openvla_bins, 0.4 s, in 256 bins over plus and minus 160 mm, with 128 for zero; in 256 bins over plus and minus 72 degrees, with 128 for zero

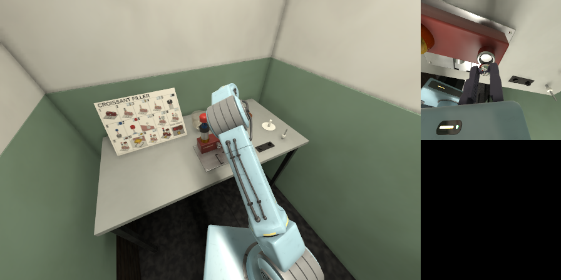R 87 -81 805, 0 70 71, 56 -59 58, 20. Base. Head 5 45. Camera 647, 0 -70 -71

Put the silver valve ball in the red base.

128 135 136 127 128 128 59 128 128 128 128 128
